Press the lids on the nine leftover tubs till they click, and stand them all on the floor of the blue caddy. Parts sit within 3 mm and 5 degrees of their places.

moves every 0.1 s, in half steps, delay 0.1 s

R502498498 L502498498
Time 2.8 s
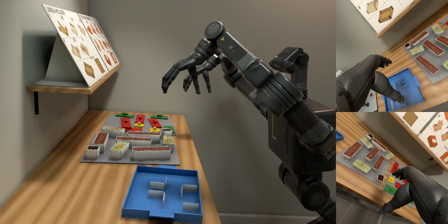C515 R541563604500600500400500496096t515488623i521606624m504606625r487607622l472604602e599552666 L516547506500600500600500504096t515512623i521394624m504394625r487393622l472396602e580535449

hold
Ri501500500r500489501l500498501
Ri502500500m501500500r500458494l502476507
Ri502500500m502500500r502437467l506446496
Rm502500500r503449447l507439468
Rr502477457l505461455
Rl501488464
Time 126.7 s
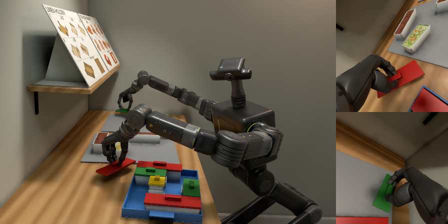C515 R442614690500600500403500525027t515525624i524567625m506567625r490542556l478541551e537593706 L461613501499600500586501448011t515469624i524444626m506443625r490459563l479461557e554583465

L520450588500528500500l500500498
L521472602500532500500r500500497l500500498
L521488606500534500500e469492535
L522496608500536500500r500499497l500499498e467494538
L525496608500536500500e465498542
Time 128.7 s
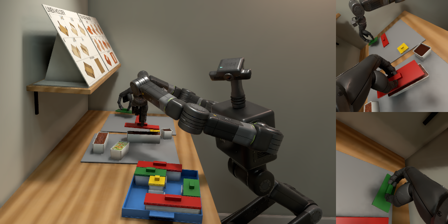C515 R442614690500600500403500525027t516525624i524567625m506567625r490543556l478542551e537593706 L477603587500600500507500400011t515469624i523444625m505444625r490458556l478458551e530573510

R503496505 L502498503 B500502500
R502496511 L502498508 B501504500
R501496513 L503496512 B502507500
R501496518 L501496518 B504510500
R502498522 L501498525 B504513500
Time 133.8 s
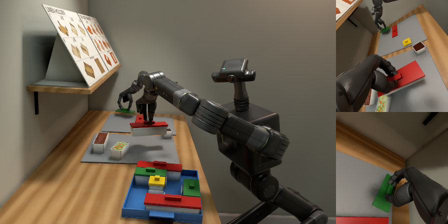C515 R442614690500600500403500525027t516525624i524566625m507566625r490543556l478542551e539593694 L487593562503600503541501409011t514470624i524445625m505443625r490457556l478458551e542562479

L532486393499462498500
L532488393499462498500e574486428
L532492393500464500500e577490433
L532494393500464500500e580494439
L533496392500464500500
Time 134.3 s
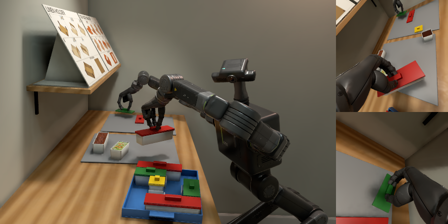C515 R442614690500600500403500525027t516525624i524566625m507566625r490543556l478542551e539593694 L494591534502600504569502428011t514470624i524445625m505443625r490457556l478458551e561558457

L533496392500464500500
L532496393500462500500
L532496393500462500500e576514460
L533496394500464500500e576512467
L533496392500464500500i497510496m500510494e573516470
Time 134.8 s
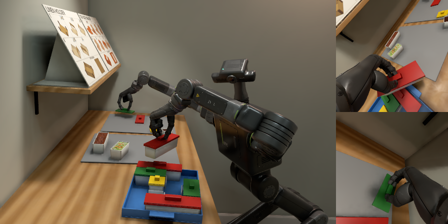C515 R442614690500600500403500525027t516525624i524566625m507566625r490543556l478542551e539594694 L502591507500600505589502455011t514470624i524445625m505443625r490457556l478458551e582561443

L532496393499464498500e568522474
L533498395500462500500e564524478
L530510398500464500500e560530480
L529520404500468500500e555532483
L523532428499476498500
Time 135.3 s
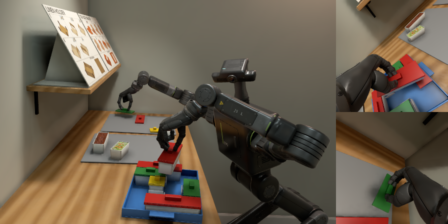C515 R442614690500600500403500525027t516525624i524566625m507566625r490543556l478542551e539593694 L510592479498600506599503486011t514469624i523444625m506443625r490457556l478458551e601568436

L516534456500484500500
L508524479
hold
hold
hold
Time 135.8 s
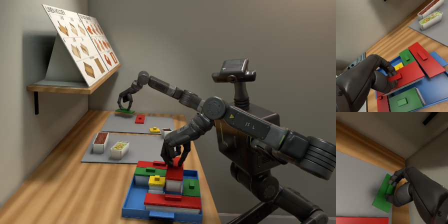C515 R442614690500600500403500525027t516525624i524566625m507566625r490543556l478542551e539594694 L513599468498600506600502499011t514469624i523444625m506443625r490457556l478458551e607574434

L501514506499498498500
L502532508500496496500
L501548506
L503550501
L504542500
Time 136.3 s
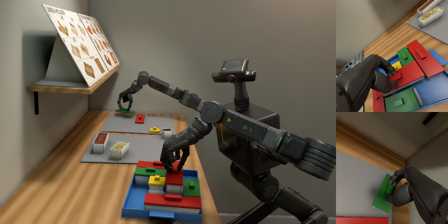C515 R442614690500600500403500525027t516525624i524566625m507566625r490543556l478542551e539594694 L513604470500600505600500500011t514469624i523444625m506443625r490457556l478458551e607575434

L504528500
L502516499
L502510499
L502504499
hold
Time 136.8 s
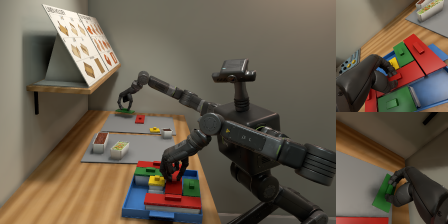C515 R442614690500600500403500525027t516525624i524566625m507566625r490543556l478542551e539594694 L513612470500600505600500500011t514469624i523444625m506443625r490457556l478458551e608578433

hold
R504494475500496500500 L502496499t501489497i499505498m500505498
R508488447500490500500 Lt500499500i500501500m500501500
R509482413500484500500 L502494499t500501500i500499500m500499500
R512478395500482500500 L502490499t500501500i500498500m500498500
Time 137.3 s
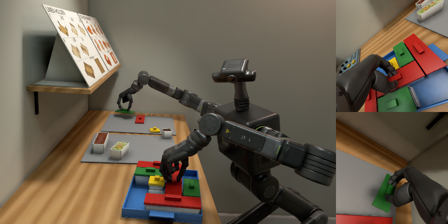C515 R443613683500600500402500521027t516525624i524566625m507566625r490543556l478542551e538593694 L513612470500600505600500500013t514471625i523444626m506443625r490457556l478458551e607578433

R511478382500480500500 L502472499t500501499i500498499m500498499
R512478383500480500500 L497456495500502500500t500502500i500497500m500497500
R510478384500478500500 L470454481500512500500t501507500i500489500m500490500r500501502l500501503e476474507
R512478383500478500500 L442466465498522501500t501509500i500486500m500488500r500502506
R511480382500478500500 L420482452496528500500t501505500i500489500m500490500r500501505l501502506
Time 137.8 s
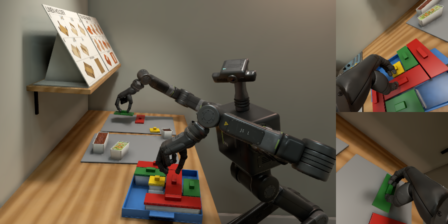C515 R445608654500600500400500503027t516525624i524566625m507566625r490543556l478542551e532592691 L509604467500600505600500495025t514476624i523436625m506435625r490458557l478459552e605575434

R512482383499480498500e457482474 L411494448496532500500r500501503l501501503
R512484383499480498500 L408500447497534502500r500500502
R513482385498478501500 L409498445497534502500r500500502l500500502
R513490385498478501500 L410500446497532502500r500500502
R513492388500480500500i499491498m499490496 L414498449497530502500r500500502
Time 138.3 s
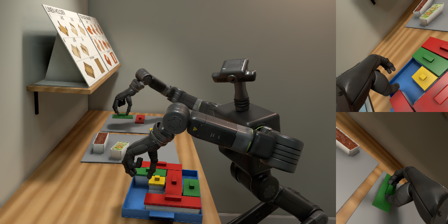C515 R447605627500600500401500486027t516525624i524566625m507566625r490543556l478542551e521589683 L487603455501600503595499469036t515479624i523428625m506428625r490459563l478460556e584572438

R511494386500480500500 L427500455495526503500r500500502l501500502e399502549
R510494384498480501500e449484446 L446498467497520502500
R512496383498478501500e452480443 L473496481498510504500r500501501
R514496382500478500500 Lr500501501
R515496384500478500500 L502498496
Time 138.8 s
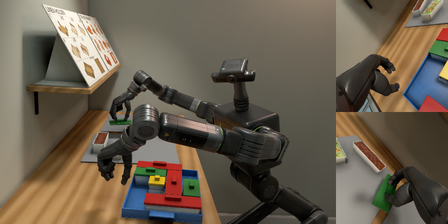C515 R450604594500600500406500466026t516525624i524566625m506566625r490543556l478542551e508585670 L470604445500600500587500450036t515479624i523428625m506428625r490459565l479461559e562573449

R512496383500480500500
R509498383498480501500
R510500384498480501500 L503498501
R513498385498478501500e467486413
R514496382500478500500e472486410
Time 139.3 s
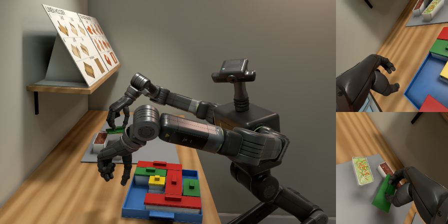C515 R453604563500600500414500449027t516525624i524567625m506566625r490543556l478542551e496582650 L470604445500600500587500451036t515479624i523428625m506428625r490460566l479461559e563574449

R512496383498478501500e475488403
R512498383498478501500e481494405
R511498386498480501500
R512496383498480501500
R513500385498480501500
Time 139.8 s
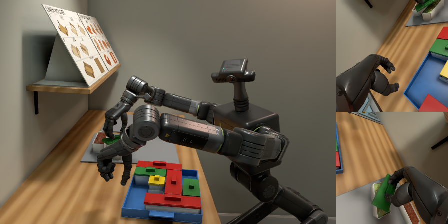C515 R455604533500600500425500433027t516525624i524567625m506566625r490543556l478542551e490579626 L470604445500600500587500451036t515479624i523428625m506428625r490460566l479461559e563574448

R513504385498478501500
R511516389498478501500e511504398
R510530392498480501500
R509544397499482503500
R509556402499482503500t500520494
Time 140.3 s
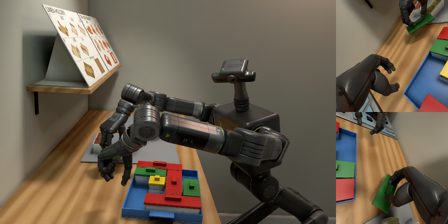C515 R458608503501600500439501421027t516525624i524567625m506566625r490543556l478542551e492580599 L470604445500600500587500451036t515479624i523428625m506428625r490460566l479461559e563573448

R509558409498484501500e533524406
R509556418498486501500e538516412
R505540446498490501500e531512435
R502530476498494501500
R498516497
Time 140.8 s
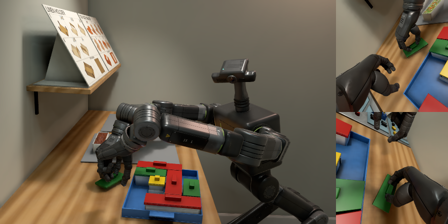C515 R460622483500600501449501414027t515525624i524567625m506566625r490543556l478542551e500585577 L470604445500600500587500451036t515479624i523428625m506428625r490460566l479461559e563573448

R501506502
R502498503
hold
hold
hold
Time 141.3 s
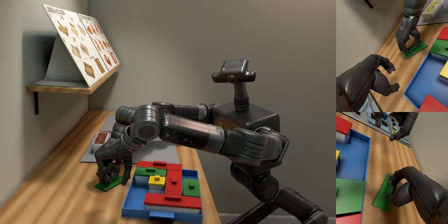C515 R460624482500600500450500414027t515525624i524567625m506566625r490543556l478542551e500586576 L470604445500600500587500451036t515479624i523428625m506428625r490460566l479461559e563573448

R501498506
R502498508 L501496506
hold
hold
hold
